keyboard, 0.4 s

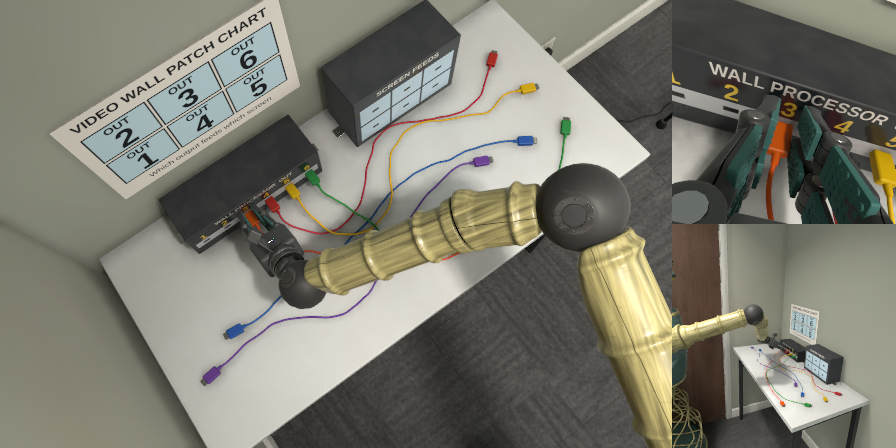R -258 1117 390, -52 48 70, 80 1 59, 19. Base. Camera 1185, -7 94 32, 100 8 0

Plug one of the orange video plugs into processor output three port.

> a1 w2 z12
